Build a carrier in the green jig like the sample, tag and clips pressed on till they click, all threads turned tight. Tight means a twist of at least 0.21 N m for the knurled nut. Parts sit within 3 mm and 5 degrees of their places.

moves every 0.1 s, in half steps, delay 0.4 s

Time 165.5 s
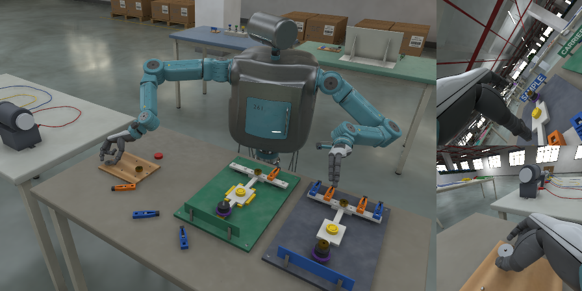C530 R395677525473571435408500538028t515517624i515577625m506543575e432614613 L595651461486571431540568562096t515512623i521394624m504394625e675651544

Rt500505500i500496500
R499500502500498500500
Ri500496500
R500500500500500500500t500504500i500496500
Rt500503500i500496500
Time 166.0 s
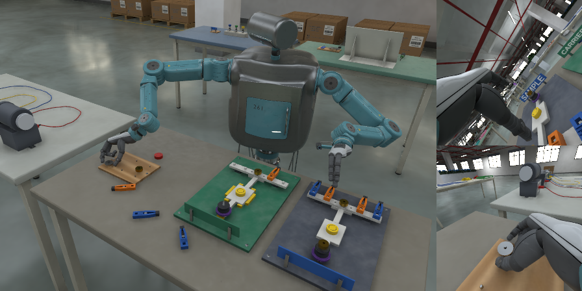C530 R395677525473571435408500538027t515518624i515576625m506543575e432614613 L595651461486571431540568562096t515512623i521394624m504394625e675651544

Rt500503500
Rt500503500i500496500
Rt500504500
R500496500t500501500i500499500
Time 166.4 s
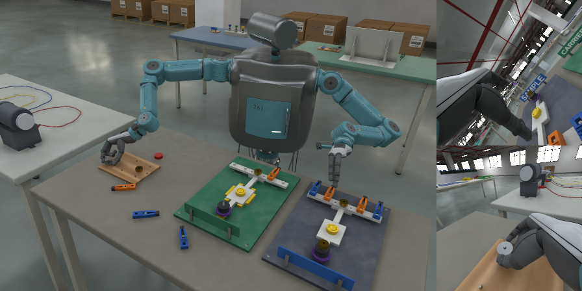C530 R395677526474571435407500538019t515523624i516571625m506543575e432614613 L595651461486571431540568562096t515512623i521394624m504394625e675651544

R500492500t500504499i500496499m500500498
R500484500t501508498i501492498m500500497
R503476499t501509498i501491498m500500497
R515454492500498500500t501510498i501490498m500500497
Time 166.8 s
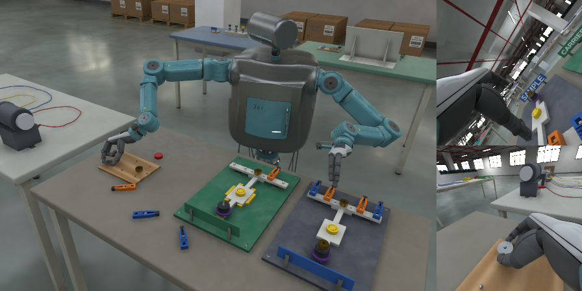C530 R395677526474571435407500538017t515525624i515570625m506543575e431614613 L595651461486571431540568562096t515512623i521394624m504394625e675651544

R531436480500494500500m500500497
R557430463500488500500m500500497
R579438449500484500500m500500497
R594450439500482500500
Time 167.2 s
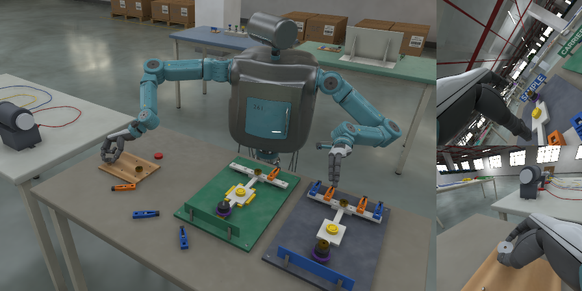C530 R397671525474571434407500537015t515526624i516569625m506544571e431613615 L595651461486571431540568562096t515512623i521394624m504394625e675651544

R600462435500480500500m500500497e506482447
R602472435500478500500e511482438
R602476435500478500500t500510498m500500497e514484433
R602482435500478500500e517488432
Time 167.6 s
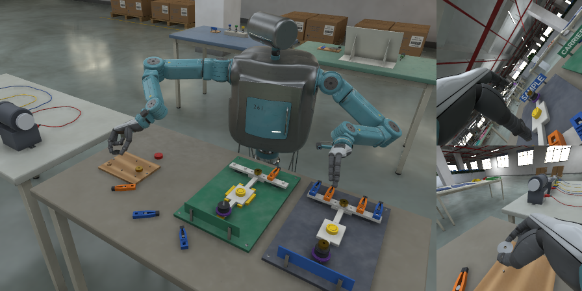C530 R412658515481571432404500528015t515526624i515568625m506544568e432610610 L595651461486571431540568562096t515512623i521394624m504394625e675651544

R602486433500478500500e522490429
R605488432500478500500m500501498e527492427
R604494434501478498500e534494423
R604498434501478498500e538496426
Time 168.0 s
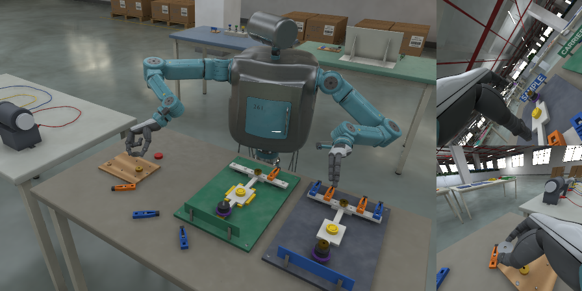C530 R435653501492571430401500512015t515526624i515568625m506544565e434607596 L595651461486571431540568562096t515512623i521394624m504394625e675651544

R605496432498478499500e544496426
R604500434500478500500e547498429
R602504433500478500500e553502431
R602508433500478500500e556506436
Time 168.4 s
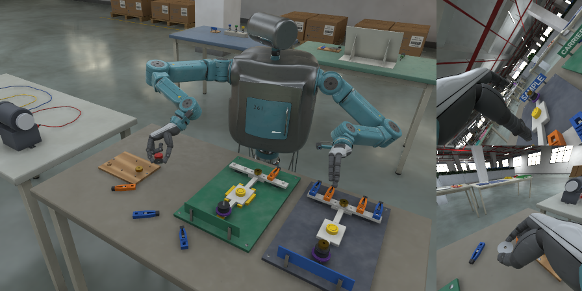C530 R458651487503571430400500496016t515526624i515569625m506545563e441605580 L595651461486571431540568562096t515512623i521394624m504394625e675651544

R604508434498478499500e561508437
R604514434498478499500e567510439
R599520437500478500500
R587528443500482500500
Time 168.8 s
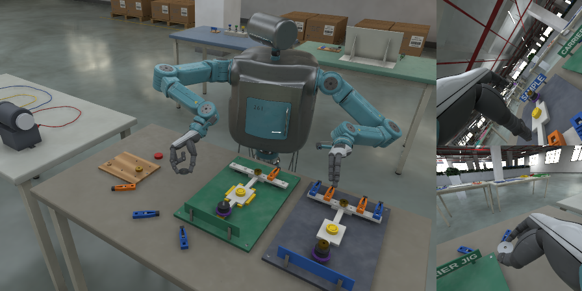C530 R481652472514571431402500480016t515526624i515569625m506545563e453606565 L595651461486571431540568562096t515512623i521394624m504394625e675651544

R571534455498486499500
R542542473498490499500e536524478
R516542490
R501526498
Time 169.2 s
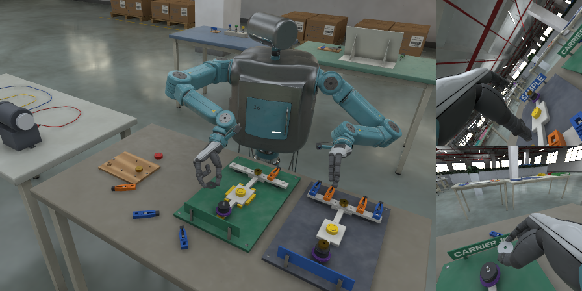C530 R502656459525571434406501465016t515526624i515569625m506545563e467609553 L595651461486571431540568562096t515512623i521394624m504394625e675651544

hold
hold
hold
hold
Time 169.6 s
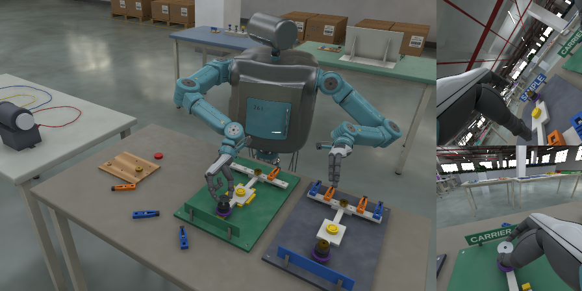C530 R508664455528571435408500461016t515526624i515569625m506545563e472614550 L595651461486571431540568562096t515512623i521394624m504394625e675651544

hold
hold
R497500501
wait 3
R501500498499500502500
R503502497
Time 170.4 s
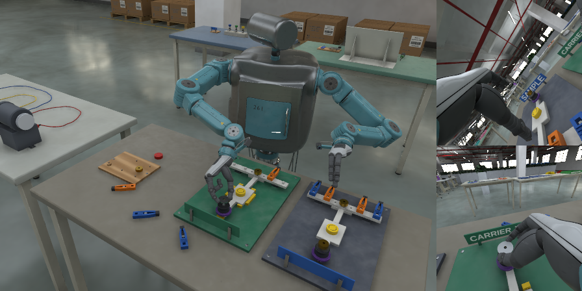C530 R508664456528571435408500461016t515526624i515569625m506545563e472614550 L595651461486571431540568562096t515512623i521394624m504394625e675651544

R503506497
R503510499
R500512500
R499512502
R500512500
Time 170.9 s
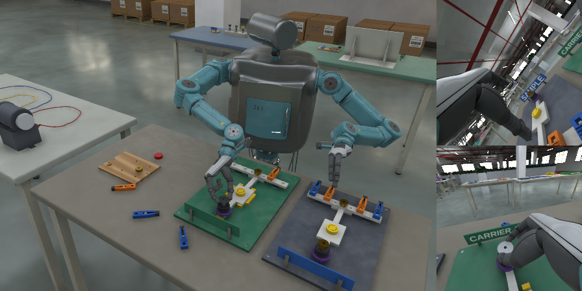C530 R508664455527571435408500461016t515526624i515569625m506545563e473614550 L595651461486571431540568562096t515512623i521394624m504394625e675651544

R500510500
R500506500
hold
hold
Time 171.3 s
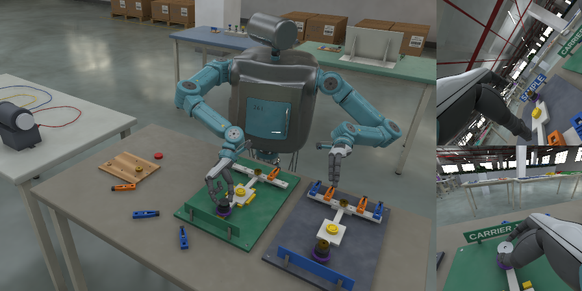C530 R508667455527571435408500461016t515526624i515569625m506545563e473616550 L595651461486571431540568562096t515512623i521394624m504394625e675651544

Rt501509498i501491498
Rt501504499i501496499
Rt500499500i500501500
hold
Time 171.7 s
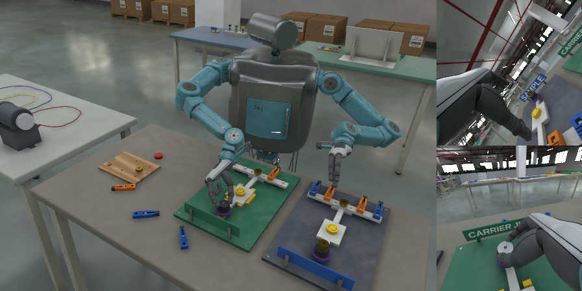C530 R508668455527571435408500461016t515526624i515569625m506545563e473616550 L595651461486571431540568562096t515512623i521394624m504394625e675651544

Rt500498500i500502500
R500494500t500498500i500502500
R500488500t500497500i500503500
R500482500t500494500i500505500m500499505
R497476501502500501500m500499506
R476466509508490502500m500500506e470468516
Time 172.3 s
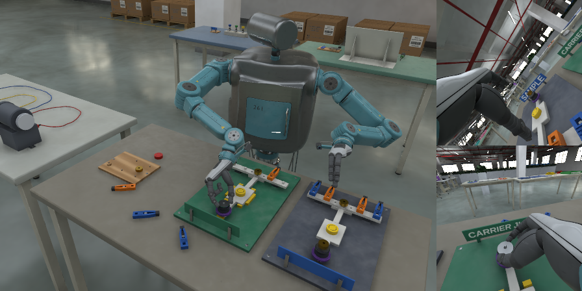C530 R508668455527571435408500461019t515524624i515571625m506545563e473616550 L595651461486571431540568562096t515512623i521394624m504394625e675651544

R450458520513478506500m500500506e443454535
R417460531518464510500i500501500m500500506e420452555
R398468538523454513500e414456569
R389478541524450518500e424462571
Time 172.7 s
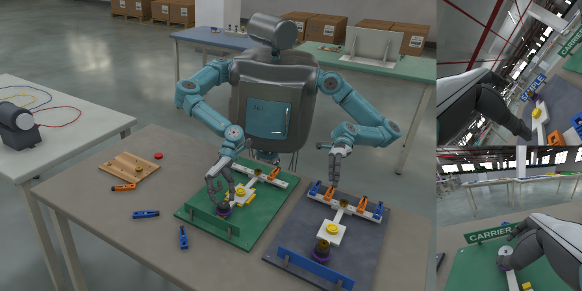C530 R507663456527572436408500460026t515519624i515575625m506544567e470612551 L596651461486571431540568562096t515512623i521394624m504394625e675651544

R391484541523448520500e440470565
R391490541520448523500e452480559
R391494541518448524500
R390502543517448526500
